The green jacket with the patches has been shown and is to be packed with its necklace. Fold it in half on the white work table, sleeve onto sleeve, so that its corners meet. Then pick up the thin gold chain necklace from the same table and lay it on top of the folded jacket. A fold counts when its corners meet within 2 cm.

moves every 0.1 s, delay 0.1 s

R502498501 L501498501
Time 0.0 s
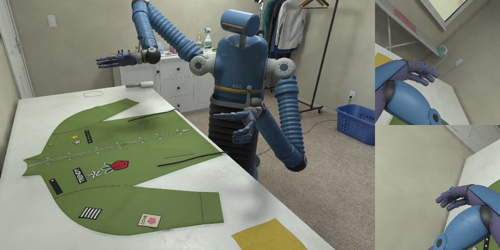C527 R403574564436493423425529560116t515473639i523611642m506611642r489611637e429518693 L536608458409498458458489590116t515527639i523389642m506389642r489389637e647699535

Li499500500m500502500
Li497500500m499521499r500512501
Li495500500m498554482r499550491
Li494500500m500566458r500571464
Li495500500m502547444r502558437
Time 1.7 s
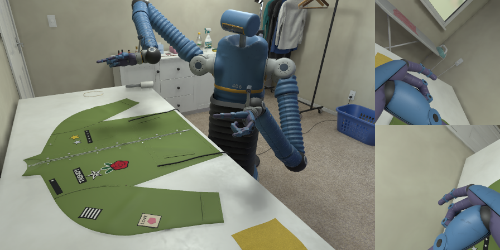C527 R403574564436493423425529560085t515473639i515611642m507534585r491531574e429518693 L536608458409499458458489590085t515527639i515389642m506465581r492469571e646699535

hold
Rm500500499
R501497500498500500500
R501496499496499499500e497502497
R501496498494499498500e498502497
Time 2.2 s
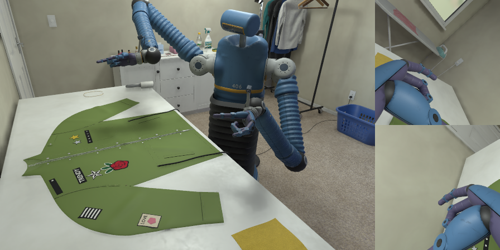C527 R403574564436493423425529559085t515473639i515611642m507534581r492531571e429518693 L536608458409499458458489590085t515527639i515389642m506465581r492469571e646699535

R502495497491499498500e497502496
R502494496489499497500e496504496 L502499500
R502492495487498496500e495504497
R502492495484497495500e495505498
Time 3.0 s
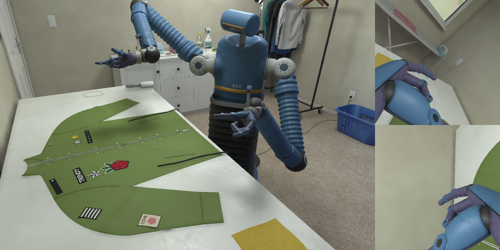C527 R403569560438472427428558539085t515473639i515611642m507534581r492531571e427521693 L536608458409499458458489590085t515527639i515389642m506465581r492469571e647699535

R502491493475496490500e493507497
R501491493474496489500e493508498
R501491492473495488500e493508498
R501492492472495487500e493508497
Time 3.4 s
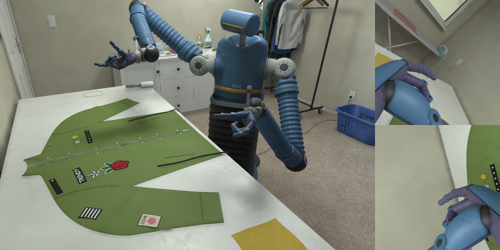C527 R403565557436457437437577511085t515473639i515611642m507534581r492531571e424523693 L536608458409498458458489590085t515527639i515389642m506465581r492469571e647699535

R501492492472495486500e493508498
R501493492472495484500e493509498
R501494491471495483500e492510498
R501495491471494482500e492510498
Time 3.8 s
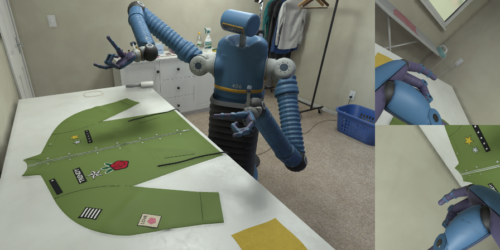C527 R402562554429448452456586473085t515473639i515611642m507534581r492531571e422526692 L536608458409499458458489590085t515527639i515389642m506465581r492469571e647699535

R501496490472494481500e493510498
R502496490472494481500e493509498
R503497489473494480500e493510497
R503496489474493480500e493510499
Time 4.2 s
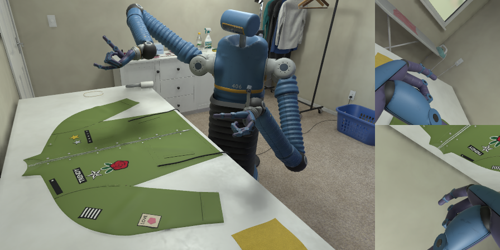C527 R402561550418453467482575436085t515473639i515611642m507534581r492531571e420530692 L536608458409499458458489590085t515527639i515389642m506466581r492469571e647699535

R503497489475493479500e493510499
R504498488475493479500e493510498
R505498487477494479500e493510497
R506498487478494479500e493510498
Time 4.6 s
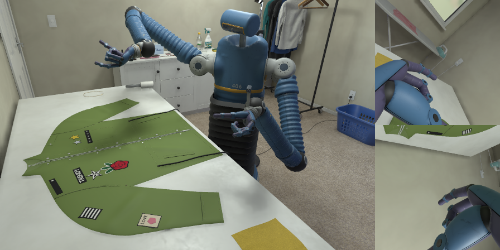C527 R402562545408469474509547412085t515473639i515611642m507534581r492531571e417533692 L536607458409498458458489590085t515527639i515389642m506465581r492469571e647699535

R506497488479493480500e494510499
R506497489481493481500e494509499
R507497490483494482500e494509499
R508496490484494482500e494509498
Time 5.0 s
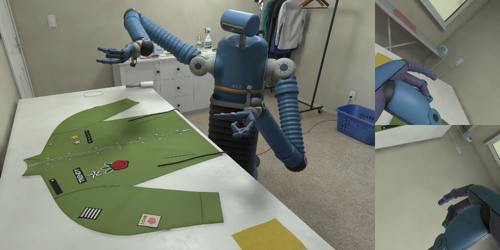C527 R404563540405490472526514405085t515473639i515611642m507534581r492531571e415536692 L536608458409499458458489590085t515527639i515389642m506465581r492469571e647699535

R508497490485494483500e494509498
R507496491487494485500e495508498
R507497492489495486500e495507498
R506496493490496488500e496506498
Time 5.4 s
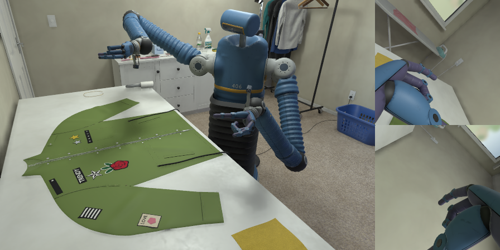C527 R407563535407508465534486407085t515473639i515611642m507534581r492531571e414539692 L536608458409498458458489590085t515527639i515389642m506465581r492469571e647699535

R506495494491496489500e496506498
R505496495493496491500e496507499
R505496497495497493500e497505498
R504498498496498495500e498504498
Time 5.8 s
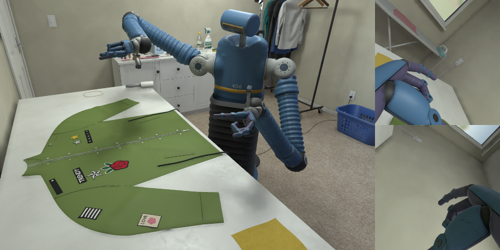C527 R409563532411518458535468412085t515473639i515611642m507534581r492531571e413541692 L536608458409498458458489590085t515527639i515389642m506465581r492469571e647699535

R503497499497499496500e498503498
hold
R502497500
hold
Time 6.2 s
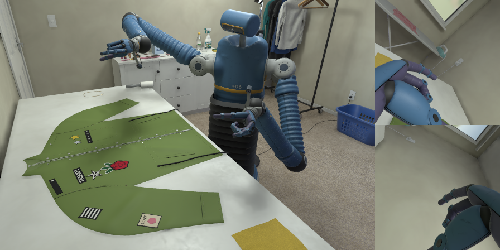C527 R409563531413522456535463414085t515473639i515611642m507534581r492531571e412541692 L536608458409499458458489590085t515527639i515389642m506465581r492469571e647699535

R502498501
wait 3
R502497501
R503496501
hold
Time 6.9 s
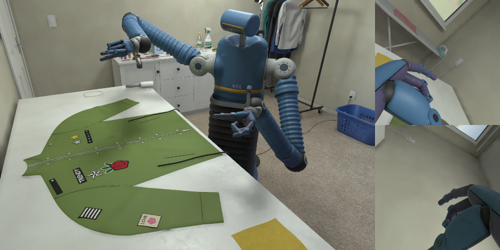C527 R410563531413522456535463414085t515473639i515611642m507534581r492531571e412541692 L536608458409499458458489590085t515527639i515389642m506465581r492469571e647699535

hold
hold
L501499501
R501499501 L501500501
Re496500497 Le502498505
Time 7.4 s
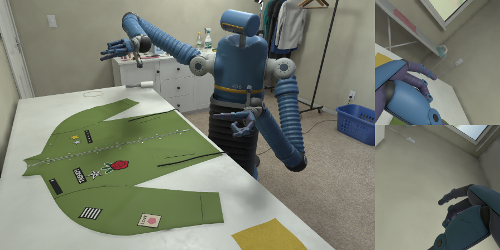C527 R410562531413522456535463414085t515473639i515611642m507534581r492531571e413541692 L536608458409499458458489590085t515527639i515389642m506465581r492469571e647699535

R502499501e495497496 Le504494508
Re495493496 Le505491511
Re494493495 Le506492514
Re493492494 L502501500e506490515
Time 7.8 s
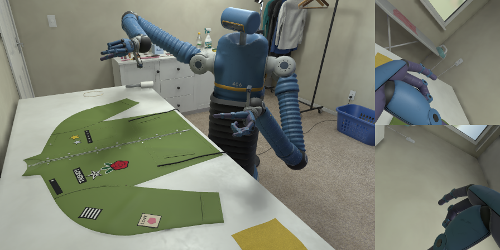C527 R410563531413521455535463414085t515473639i515611642m507534581r492531571e411539691 L536608458409498458458490590085t515527639i515389642m506465581r492469571e648697538

Re493491494 Le507488515
Re493490494 Le507487515
Re494490494 L501499501e506487515
Re494490494 Le505487515
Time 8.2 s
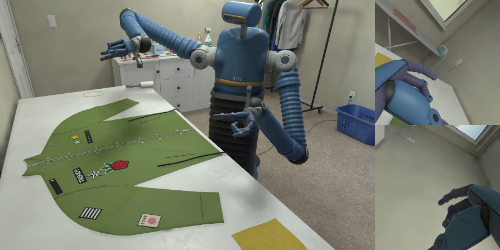C527 R410563531413521456535463414085t515473639i515611642m507534581r492531571e409535690 L536608458409498458458489590085t515527639i515389642m506465581r492469571e651692544

Re494490494 Le505486515
R502498501e495490495 Le505487513
Re496491495 L501498500e503488511
Re497493496 Le502491509
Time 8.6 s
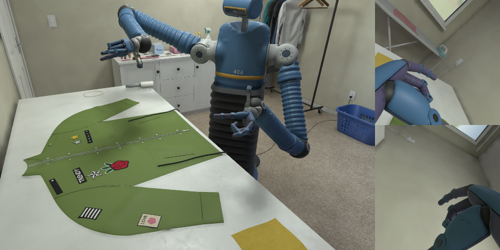C527 R410562531413521456535463414085t515473639i515611642m507534581r492531571e407530688 L536608458409498458458490590085t515527639i515389642m506465581r492469571e654686550

R501497500
Re499497498 L502498501e500496503
Le500498502
hold
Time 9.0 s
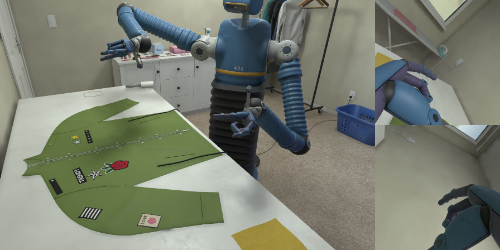C527 R410563531413522456535463414085t515473639i515611642m507534581r492531571e406528687 L536608458409499458458489590085t515527639i515389642m506465581r492469571e655684552

hold
L501498500
hold
Rt500501500 Lt500499500
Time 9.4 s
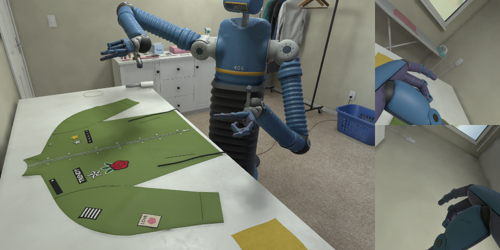C527 R410563531413522456535463414085t515473639i515611642m507534581r492531571e406527687 L536608458409499458458489590085t515527639i515389642m506465581r492469571e655683552

R498496506499498499500t500504501i500496500 L501499502499501499500t500496501i500504500
R493494513499496497500t500507502i500493500 L501502504499504498500t500493502i500508500
R489494518498494495500t500509502i500491500e497533533 L501504506499505497500t500491502i500510500
R490496517498494494500t500510502i500490500e501522532 L501504506498506497500t500490502i500510500
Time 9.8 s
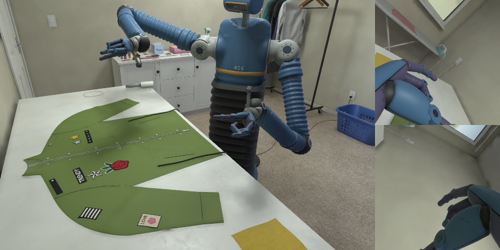C527 R408562533415523453536462415079t515477640i515606642m507534581r492531571e405533692 L535609458408500460460491591079t515523640i515394642m506466581r492469571e657682552

R491498515498494494500t500509503i500490500e505510527 L501504505498506497500t500491503i500510500
R491499513498494494500t500510501i500490500e508501525 L501505504499506497500t500490501i500510500
R489502514497494493500t500511500i500490500e508502526 L501505506498507496500t500489500i500510500
R488506516496493491500t500510498i500489500e508506528 L499507509497509494500t500490498i500510500
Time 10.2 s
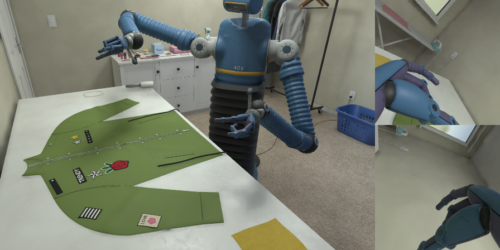C527 R404562538422529445540456420059t515490644i515593642m507534581r492531571e407538705 L535611461405503468468494594058t515510644i515408642m506466581r492469571e665680550

R487510516495492488500i500489500e507510525 L499508511497511493500i500510500
R487516513494492486500i500490500e504517520 L499510512497513493500i500510500
R488522508494493485500t500505499i500495500e499527514 L498512513496514492500t500495499i500505500
R490526502494494484500t500506501i500495500e494536506 L498512514496514491500t500494501i500505500
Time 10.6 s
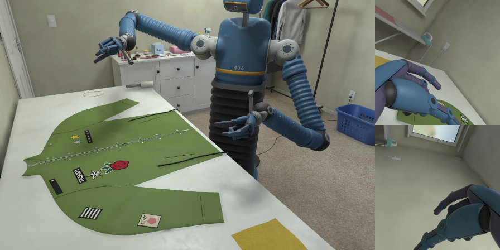C527 R399568544434536434541443428043t515499643i515579642m507534581r492531571e410541716 L534616466402511482482501598043t515501643i515421642m506465581r492469571e677672545

R492527496493496483500e491537499 L498510514496514492500
R494528490493497483500t499505501e489534491 L498510514496514492500t500495501
R495529485493498483500t499504500e488532484 L498511515496514492500t499496500
R496528480493500483500t499504500 L498509515497514492500t499496500
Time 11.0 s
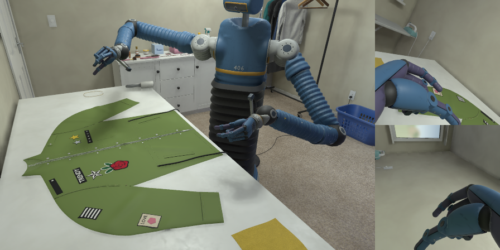C527 R396581542449544426530428437036t515504644i515574642m507535581r492531571e407555717 L532622473403522500502507600035t516496644i515426642m506465581r492469571e690660538

R497528475493502483500t500501500i500499500 L498510514497513492500t499498500i500504499m500501499r500500499
R498526471493503483500t499503501i500496499m500499498r500500498 L498509513496513492500i500501500m500501500
R500525467493504483500t499502500i500501500m500499500r500500499 L498509513497513492500t500499500i500499500
R502524464493505483500t499503501i500498500m500499499 L498509513497512493500t500498500e509459480
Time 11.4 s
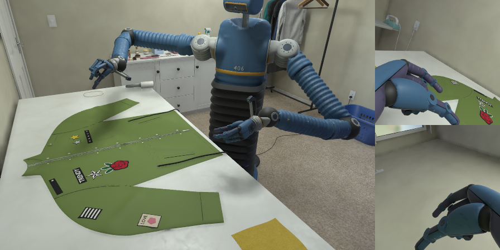C527 R394593531460548422509417444033t515506644i515572642m507535580r492531570e402569707 L531628479407534517521511597031t515493644i515428642m506465580r492469570e698645530

R504523461494506483500t500502500i500502501m500499501r500500501 L497508513497511493500r500500501
R505521458494507484500i500501500 L497508512497511493500
R506520455495507484500i500502500 L498508511497511494500
R508520453495508484500m500499500e498545445 L498508510497511494500
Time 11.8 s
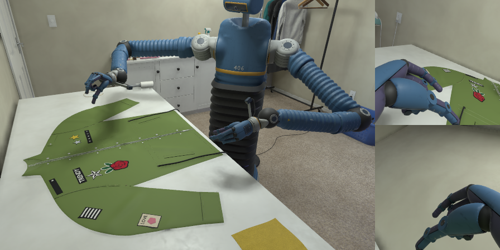C527 R395604514466550421483414452032t515507644i515573642m506535580r492531570e398587689 L529633485415543529538512592031t516492644i515426642m506465581r492469571e701630522

R510519452495508484500e502544441 L498507510497510494500
R511517451495509484500e505541440 L498507510497510494500
R512518451496509484500 L499508509498509494500
R513516450496510485500 L498506508498509494500
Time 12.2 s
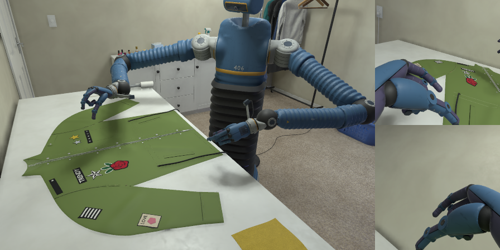C527 R399614494470553421458418461032t516508644i515574642m506535580r492531570e398604666 L529638489424552539552512585031t516492644i515426642m506465581r492469571e701617517

R513517449496510485500 L498507509497509495500
R514516449497510485500e522535435 L498507508497509495500
R515515450497510485500e525530435 L498507507498508495500
R516515450497511485500e529527435 L498506507498508495500
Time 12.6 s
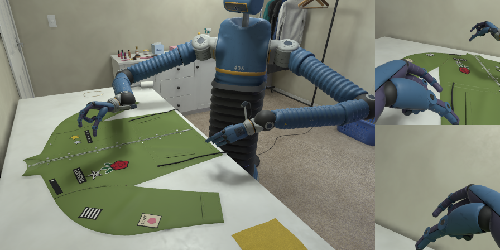C527 R404622472472556422435429472032t516508644i515574642m506535580r492531570e405620640 L528642493434559547563510577031t516492644i515426642m506465581r492469571e698610513

R516516450497511485500e533525435 L498508507498508495500
R516515451497511485500e536521436 L499507506498507495500
R516516453498511485500e538517438 L499507506498507495500
R516515454498512485500e541513439 L498506506497507496500
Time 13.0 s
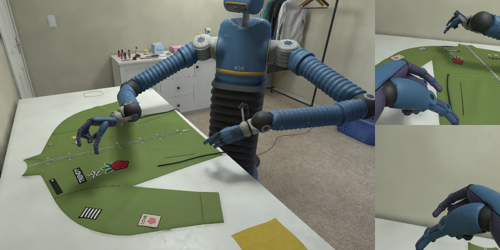C527 R411630451474559424417445486032t516508644i515574642m506535580r492531570e418630615 L527646495444564552572507569031t516492644i515426642m506465581r492469571e694609511

R516514455498512485500e543509441 L498507506497507496500
R516515457499512485500e545505443 L499507505498507496500
R515515460499512485500e546501445 L499507504498507496500
R514515462499512486500e546496448 L498506504498507496500
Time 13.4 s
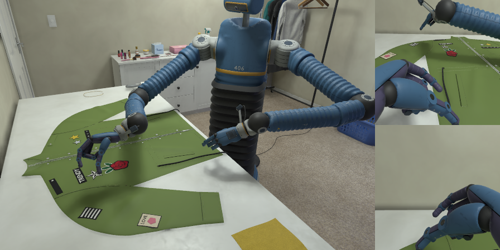C527 R418638432476563427406465501032t516508644i515574642m506535580r492531570e435634591 L527650497453569555579505561031t516492644i515426642m506465581r492469571e691609509

R513515464499512486500 L498506504498507496500
R512515467499512485500 L498507504498506496500
R511515470499511486500 L498507504498505496500
R510517472500510488500 L499508504499503498500e491502498
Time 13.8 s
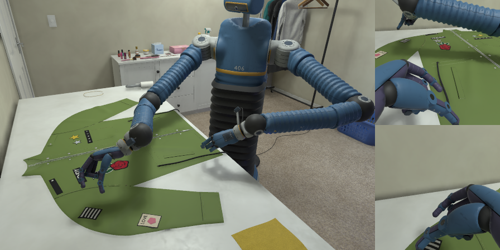C527 R424646416478568430402487518032t516508644i515574642m506535580r492531570e454631572 L527654499463573557585502553031t516492644i515426642m506465581r492469571e686610508

R510518475500508491500e540473462 L500509503
R509520478e535475469 L500511502
R506521484 L500511502
R504518490 L499509502
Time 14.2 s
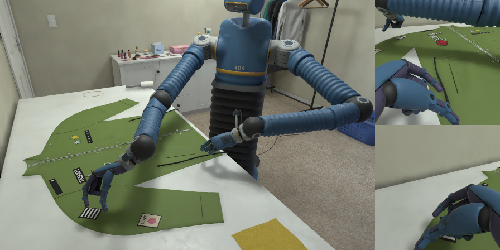C527 R429655404480570432404500528032t516508644i515574642m506535580r492531570e469623558 L527659500466574558586500551031t516492644i515426642m506465581r492469571e685611507

R501512496500500500500 L499507502
R499506501
hold
hold
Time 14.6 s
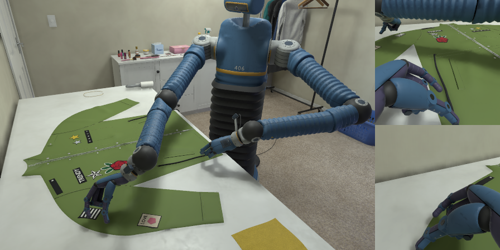C527 R430662401480571432404500528032t516508644i515574642m506535580r492531570e475621554 L527662500466574558586500551031t516492644i515426642m506465581r492469571e685613508

hold
R500498502
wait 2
R498498503 L499497502
hold
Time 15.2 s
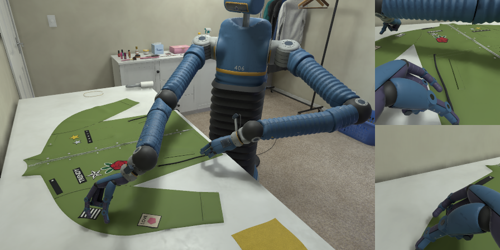C527 R430662401480571432404499528032t516508644i515574642m506535580r492531570e475621554 L527662500466574558586500551031t516492644i515426642m506465581r492469571e685613508

L499497502
hold
hold
L500499501
R499502502 L499503501
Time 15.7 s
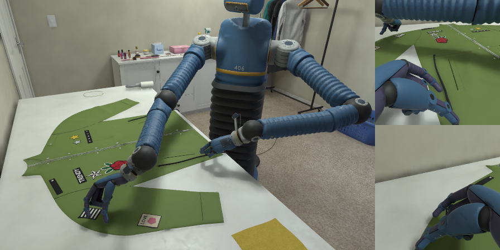C527 R430662401480571432404499528032t516508644i515574642m506535580r492531570e474621554 L526662500466574558586501551031t516492644i515426642m506465581r492469571e685613508

R498507503 L499508501
R498511503 L499511502500501499500
R498511503500501499500 L499512502
R498508503 L498510501
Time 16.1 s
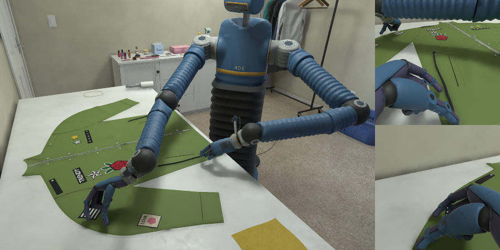C527 R429666402480571432404500528032t516508644i515574642m506535580r492531570e475622554 L526666500467574558587500550031t516492644i515426642m506465581r492469571e684615508

R498505503 L499507501
R500502502
Lt498499500
R500498502 L499500501
